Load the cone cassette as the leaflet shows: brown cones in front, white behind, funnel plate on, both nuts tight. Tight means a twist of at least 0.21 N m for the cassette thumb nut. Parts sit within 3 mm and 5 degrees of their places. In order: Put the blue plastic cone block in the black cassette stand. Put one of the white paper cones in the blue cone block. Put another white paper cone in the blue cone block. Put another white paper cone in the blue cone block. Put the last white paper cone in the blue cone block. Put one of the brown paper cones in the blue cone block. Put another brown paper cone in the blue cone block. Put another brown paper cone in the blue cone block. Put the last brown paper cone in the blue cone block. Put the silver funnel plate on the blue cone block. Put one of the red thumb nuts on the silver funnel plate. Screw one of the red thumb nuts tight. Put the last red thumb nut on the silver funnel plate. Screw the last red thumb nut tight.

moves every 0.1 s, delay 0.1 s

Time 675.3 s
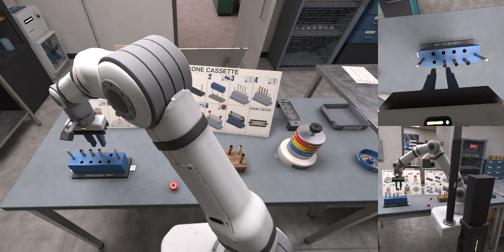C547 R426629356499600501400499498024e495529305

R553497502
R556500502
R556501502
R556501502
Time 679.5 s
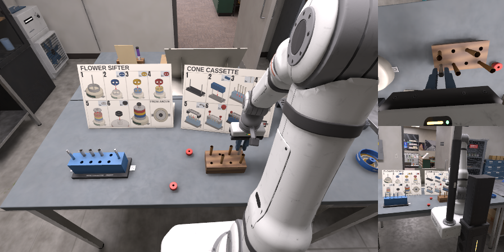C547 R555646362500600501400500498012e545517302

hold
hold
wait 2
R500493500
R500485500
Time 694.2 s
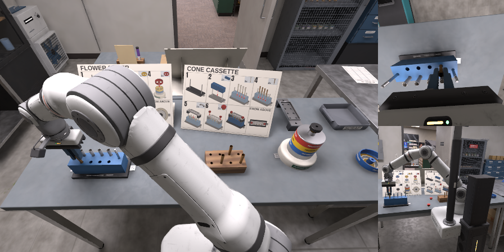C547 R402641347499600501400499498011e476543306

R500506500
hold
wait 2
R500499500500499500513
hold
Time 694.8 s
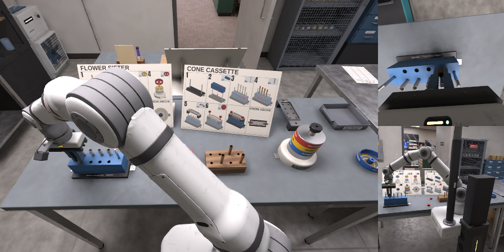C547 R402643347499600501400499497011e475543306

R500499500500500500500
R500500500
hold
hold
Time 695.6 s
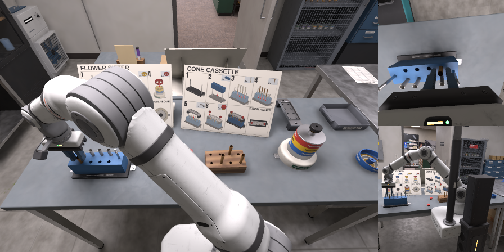C547 R402640347499600501400499497024e477542306

R515466500
R529474501
R542486501
R550494501
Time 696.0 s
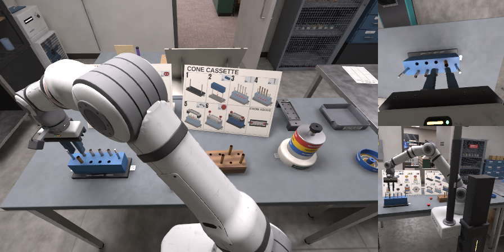C547 R411628347499600501400499497024e487533303

R554499501
R556501502
R556501502
R555500502
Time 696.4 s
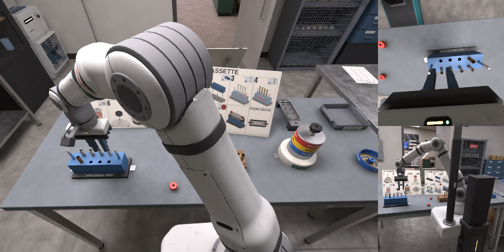C547 R434628348499600501400499497024e502523299

R555500501
R555500501
R555500501
R555500502
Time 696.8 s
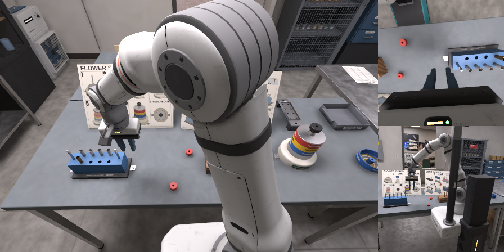C547 R457628349499600501400499497024e515517295

R555501502
R556501502
R555500502
R555500502
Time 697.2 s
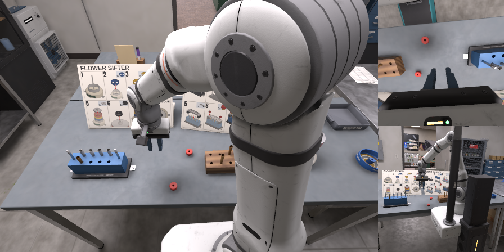C547 R480629350499600501400499497024e527514289

R555501501
R555501502
R555500502
R556500502
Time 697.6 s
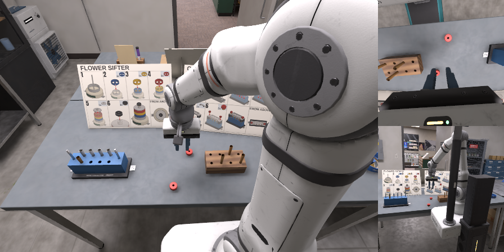C547 R507629350499600501400499497024e535512283

R556500502
R555500502
R548504503
R538511502
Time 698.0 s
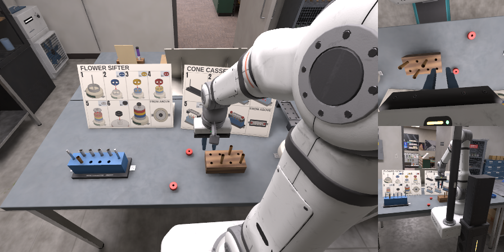C547 R527630351499600501400499497024e538512280

R525515502
R512516501
R504513501
hold
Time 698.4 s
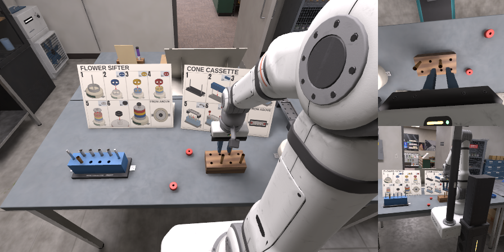C547 R536636351500600501400500497024e539512285

hold
hold
hold
R500504500
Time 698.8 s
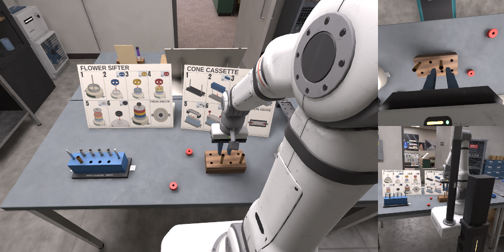C547 R536637352500600501400500497024e539512285

R500509500
R500516500
R499519500
R500517500
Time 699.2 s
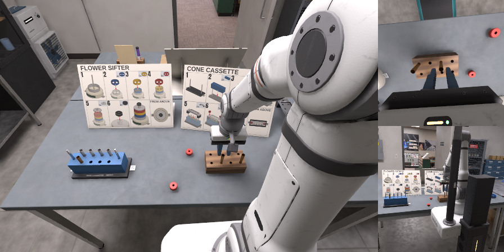C547 R536641352500600501400500497024e539513291

R500512500
R500506499
hold
hold
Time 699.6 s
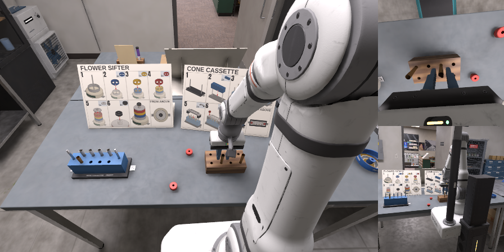C547 R536646351500600501400500497024e539514294

R500499500500500500485
hold
hold
hold
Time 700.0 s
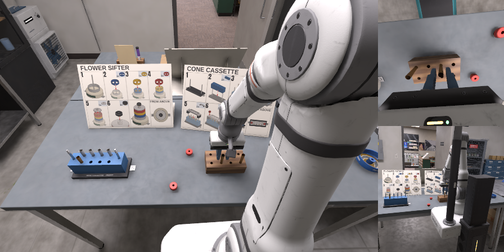C547 R536646351500600501400500497014e539514294

hold
hold
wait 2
R500494500
R500485500
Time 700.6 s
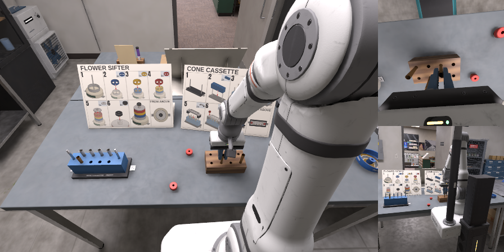C547 R536645351500600501400500497011e539514293

R500472500
R500462500
R497463499
R492470498
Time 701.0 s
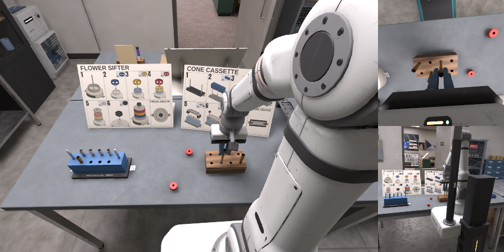C547 R536633352500600502400500497011e539512281

R480482496
R467491494
R456496491
R450497489
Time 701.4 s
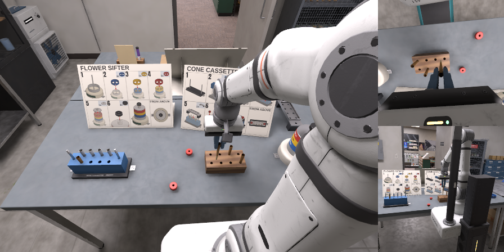C547 R525626349500600501400500497011e539511276

R447497488
R446496489
R446496491
R446496492
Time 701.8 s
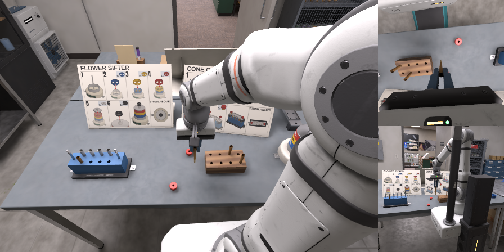C547 R503624345501600502400501497011e536512277

R445497493
R445497495
R445497497
R445497499
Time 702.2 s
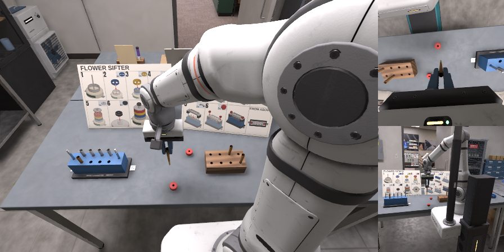C547 R480623342500600501400500497011e529513283

R445497501
R445497503
R445497504
R445497505
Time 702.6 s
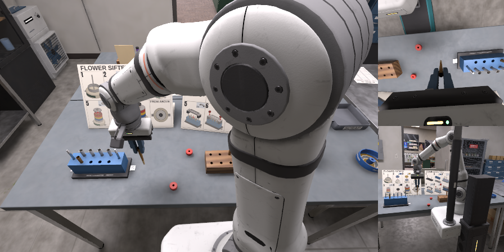C547 R457621342500600501400500497011e516516290

R445497506
R446497507
R446497507
R446497507
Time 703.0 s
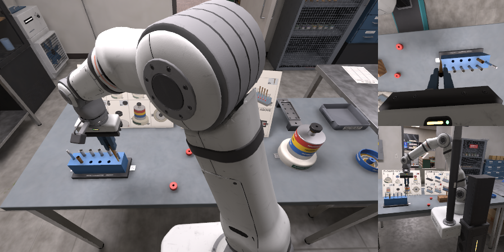C547 R434619344500600501400500497011e501523297

R449497506
R455499506
R468504504
R481509502
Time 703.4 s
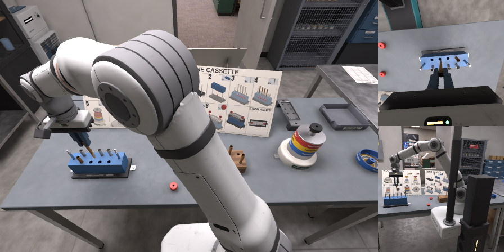C547 R414619347500600501400500497011e489531301

R492513501
R498514500
R500509500
hold
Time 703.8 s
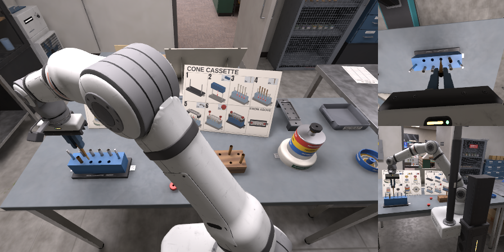C547 R411624347499600501400499497011e486533302

hold
hold
R500504500
R500509500
R500512499
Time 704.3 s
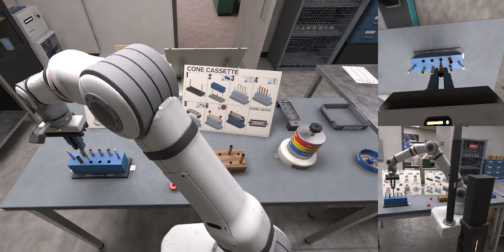C547 R411626347499600501400499497011e485534303

R500514499
R500519500
R500524500
R500527500
